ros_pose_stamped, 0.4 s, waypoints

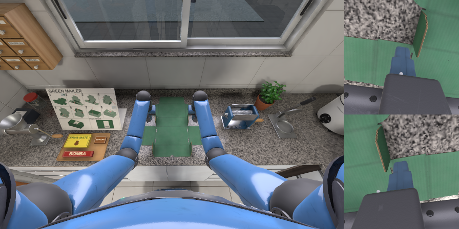R 592 -153 96, 9 1 -100, -1 -100 -1, 0. L 594 140 97, 8 -1 -100, -1 -100 1, 0. Base. Head -1 55. Camera 100 -1 850, 57 -1 -82, -1 -100 0
right_pose: {position: {x: 0.5923, y: -0.1531, z: 0.0961}, orientation: {x: -0.999, y: 0.004, z: -0.043, w: 0.005}}
right_gripper: {position: 0.0000}
left_pose: {position: {x: 0.5944, y: 0.1400, z: 0.0971}, orientation: {x: 0.999, y: -0.003, z: 0.042, w: 0.007}}
left_gripper: {position: 0.0000}
base: {forward: 0.0000, left: 0.0000, turn_left: 0.000}
head: {pan: -0.014, tilt: 0.969}

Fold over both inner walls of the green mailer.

right_pose: {position: {x: 0.5310, y: -0.2538, z: 0.0628}, orientation: {x: -1.000, y: 0.004, z: -0.028, w: -0.002}}
right_gripper: {position: 0.0011}
left_pose: {position: {x: 0.5343, y: 0.2406, z: 0.0631}, orientation: {x: 1.000, y: -0.004, z: 0.025, w: 0.001}}
